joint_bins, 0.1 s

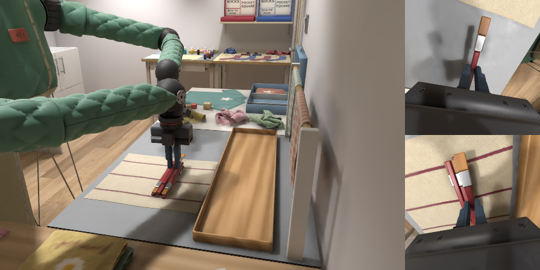R joints 65 52 -81 113 -110 86 -23, 688 -229 56, 1 -1 -100, 99 -11 1, 11. L joints 73 36 -92 117 -108 85 -13, 622 42 64, 0 0 -100, -100 9 0, 11. Torso joints 716. Base. Camera 875 -1063 494, -11 92 -38, 99 12 -1

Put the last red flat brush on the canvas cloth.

127 128 128 128 127 127 128 20 128 128 129 127 129 127 125 20 128 128 128 128
